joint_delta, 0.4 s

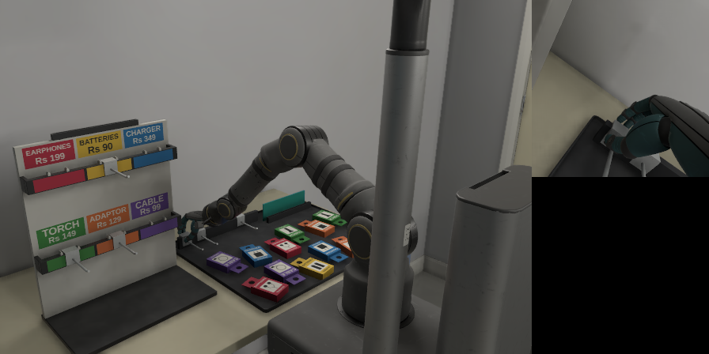R joints 8 57 10 82 -21 -13 22, 686 32 38, 30 20 -93, 95 -7 29, 27, tips 18 36 103, 17 76 105, 3 76 105. Torso joints 579. Base. Camera -415 714 682, 70 -63 -34, -67 -75 0

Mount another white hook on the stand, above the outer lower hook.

R498507497498502494499490t497511495i500494500m500494500 B500500500
